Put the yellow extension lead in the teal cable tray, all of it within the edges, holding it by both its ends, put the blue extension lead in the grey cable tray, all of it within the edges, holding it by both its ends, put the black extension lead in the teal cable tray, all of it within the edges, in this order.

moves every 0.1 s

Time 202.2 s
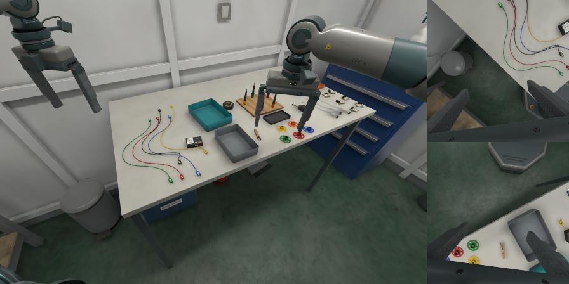C543 R559593366500600500402500518128e623537311 L400576364500600500598500483128e366504286

R501499499 L501499499
hold
L500498498
L498498497500499500500
L496497496500499499500
L494497496500498499500
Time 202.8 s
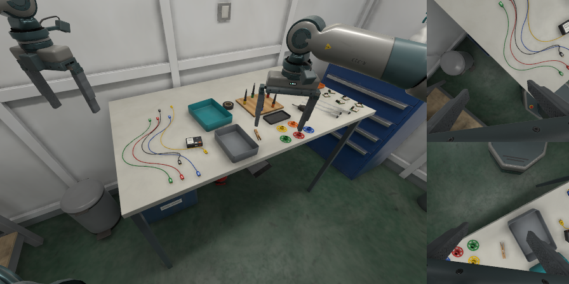C543 R559593366500600500402500518128e623537311 L399576364501600500599499483128e365505285

L493496495500498498500e498500496
L491495494500497498500e497500494
L489495493500496498500e495501492
L487495492500495498500e494503491
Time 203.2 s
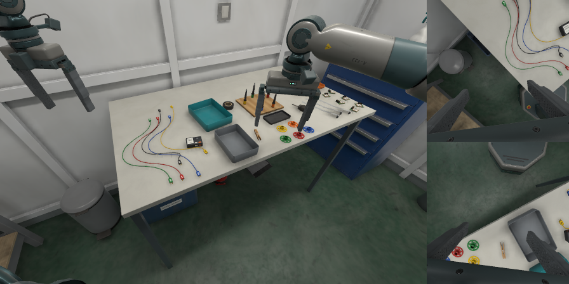C543 R559593366500600500402500518128e623537311 L395575362503600500599497487128e364506282

L486496491500495497500e493504490
L485496490500495496500e492505489
L484496489500495495500e491506488
L483496488500495495500e491507487
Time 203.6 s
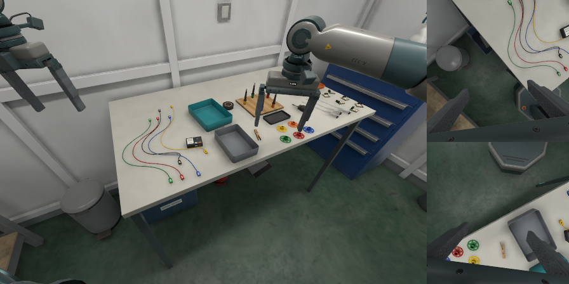C543 R559593366500600500402500518128e623537311 L391574360508600500599492492128e360508277

L483497487500494495500e491508487
L483497487499494494500e490510486
L483498486499494493500e490511486
L484499486499494492500e489513486
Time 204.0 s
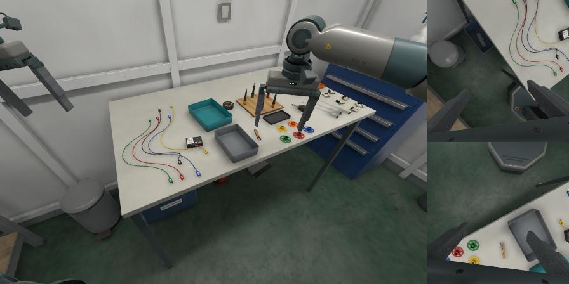C543 R559593366500600500402500518128e623537311 L384573355516599501599484500128e356511271

L484501486499494492500e489515486
L485502486499494491500e489516487
L487504485499495491500e489518487
L489505486499495490500e490519488
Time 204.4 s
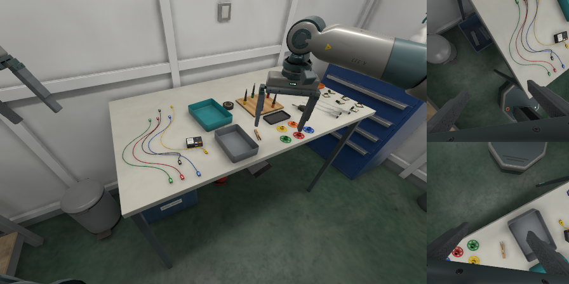C543 R559593366500600500402500518128e623537311 L379575351527596502596473507128e352518266

L491506486499495490500e490521490
L493506487498496489500e491523491
L495507488498497488500e491525493
L498508490498498487500e492526496
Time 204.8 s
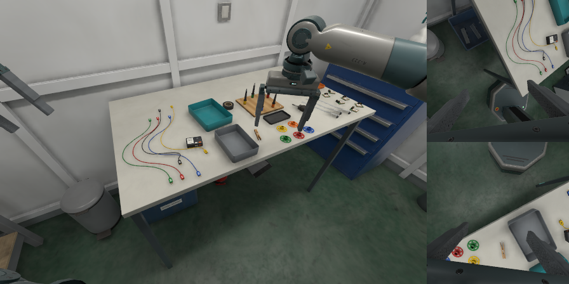C543 R559593366500600500402500518128e623537311 L376577347540592502591460512128e349526261

L500509491499498487500e492529497
L503510493499499487500e493530500
L506509494499500487500e494532502
L510509496498501487500e496532507
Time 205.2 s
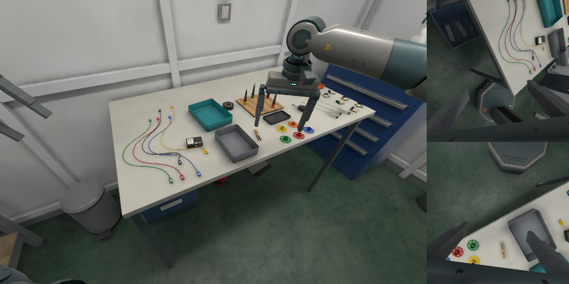C543 R559593366500600500402500518128e623537311 L377581346554584502583446513128e346535260

L512508498498502487500e498532509
L515508500498502487500e498534512
L517506502499503487500e500532515
L521503504500504487500e500532518
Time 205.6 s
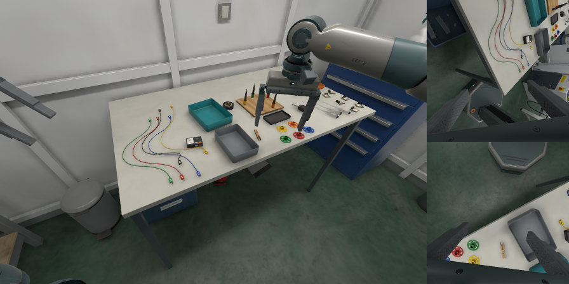C543 R559593366500600500402500518128e623537311 L382583346566575499574434512128e345544262

L523503505499506487500e503532521
L524500507500506488500e505529524
Re498500500 L525498509500507489500e507525526
L526495509500507489500e507523527
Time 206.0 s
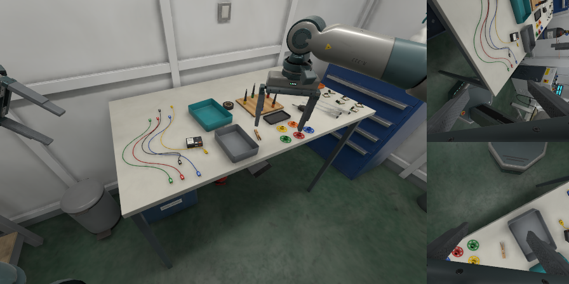C543 R559593366500600500402500518128e623537311 L389584349576565494565425507128e346553268

L528492510500508489500e509520530
L530489511500509490500e511516533
L530488512500509492500e512510532
L530485511501509493500e513507533
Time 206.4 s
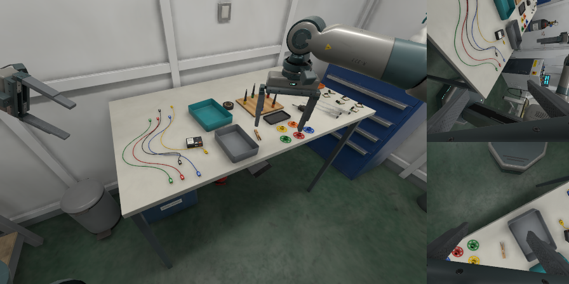C543 R559593366500600500402500518128e623537311 L399581353582556486557418501128e349558278

L529483511501509493500e514504533
L529480510501509494500e514499531
R500499498 L528478509501509494500e515497531
L527477509502509496500e515492531
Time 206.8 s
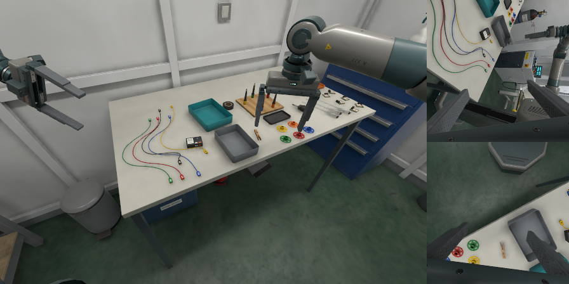C543 R559593366500600500402500518128e623537311 L407575357584551479551414495128e353558288

L527477508502509497500e516491531
L526477509502508499500e517488530
Re497499502 L526479510501507500500e519486530
L526483513500506503500e521483531
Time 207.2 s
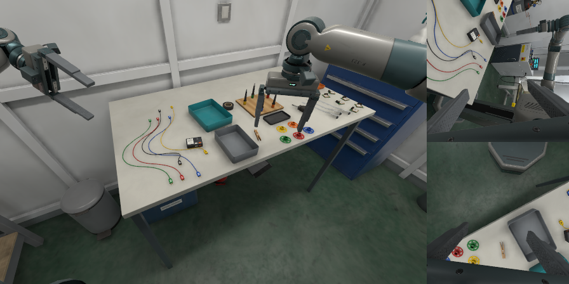C543 R559593366500600500402500518128e623537311 L417568361582549470548413488128e358555297

L527489517500504507500e523482533
L528497523500502513500e526477533
L528507530499498520500e530475535
L525517536499495526500e534474536
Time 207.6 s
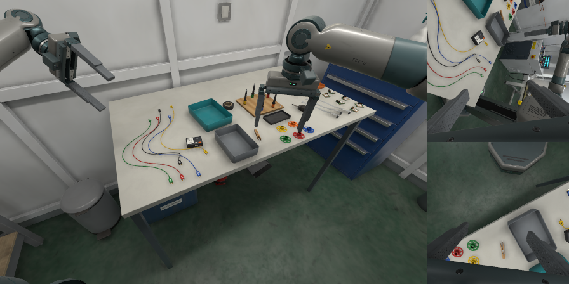C543 R559593366500600500402500518128e623537311 L425567370572561468561422488128e366547307

L520524540500492529500e536476536
L514526541502490530500e535477532
L508525540503489529500e533480527
L503522538505489527500e531481524
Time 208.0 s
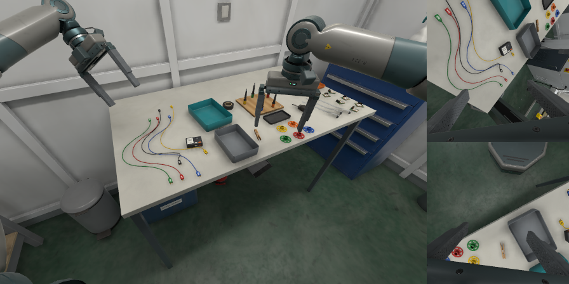C543 R559593365500600500402500518128e623537310 L430576384550583475585447496128e377539318

L500518535506489526500
L498514533507490524500
L496510530507491522500
L495507528507492519500
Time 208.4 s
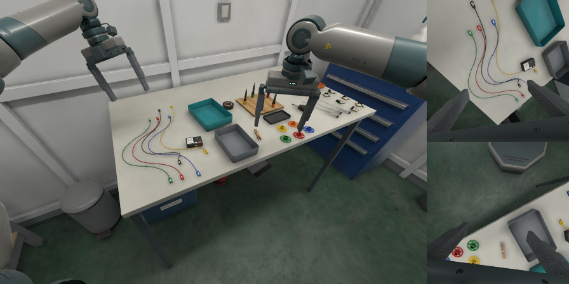C543 R559593365500600500402500518128e623536310 L429581395530594484595470503128e385534324

L494504526508493517500
L495501523508494516500
L495499520507494514500
L496498517506495512500
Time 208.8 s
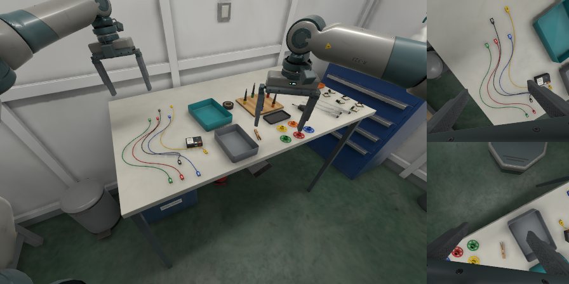C543 R559593365500600500402500518128e623536310 L426582404511599494599490510128e391530328

L496498515505496510500
L497497512505497508500
L498496509504498506500
L499497505503498505500
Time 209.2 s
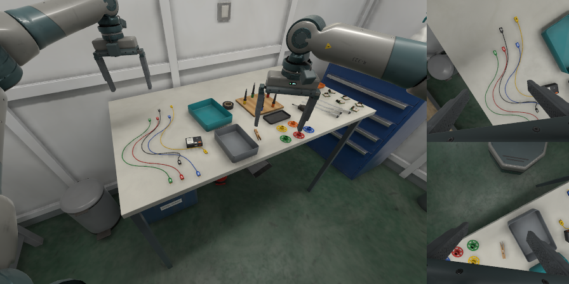C543 R558593365500600500402500518128e623536310 L425581408502600499599498513128e395528329

L500497502502499503500
L500498500
hold
hold
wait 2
